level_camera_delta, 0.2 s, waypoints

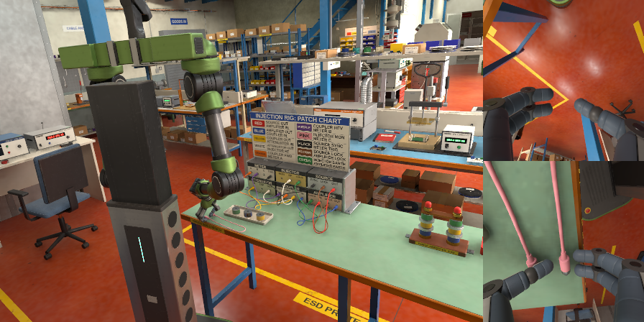R -251 835 1542, -20 96 19, -68 0 -73, 26, tips 0 -22 129, 12 21 130, -12 21 131. L -563 702 1738, -2 96 28, -100 0 -9, 27, tips 0 23 129, 12 -21 131, -12 -21 131. Base. Camera 838, -3 33 94, 100 9 0

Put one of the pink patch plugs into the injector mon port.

R500501500500500500501t500502500i500499500m500498500 L501500500500501500499t500500500i500500500m500500500 B500500500
